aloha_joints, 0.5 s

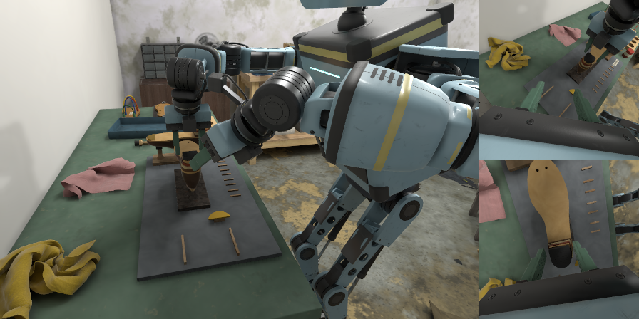R joints 114 -1 -90 66 -92 101 156, 530 12 181, 0 -20 -98, -100 -1 0, 52. L joints 115 74 -87 115 -74 49 -17, 508 254 264, 42 -61 -67, -82 -57 0, 57. Torso joints 450. Base. Camera 574 749 501, -22 -87 -44, -97 24 1
[2.003, 1.284, -1.524, 2.012, -1.285, 0.848, -0.304, 0.52, 1.984, -0.012, -1.574, 1.156, -1.613, 1.763, 2.724, 0.48, 0.450, 0.000, 0.000, 0.000]

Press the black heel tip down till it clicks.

[2.002, 1.284, -1.525, 2.012, -1.285, 0.847, -0.304, 0.52, 1.979, -0.016, -1.578, 1.153, -1.616, 1.760, 2.729, 0.28, 0.450, 0.000, 0.000, 0.000]
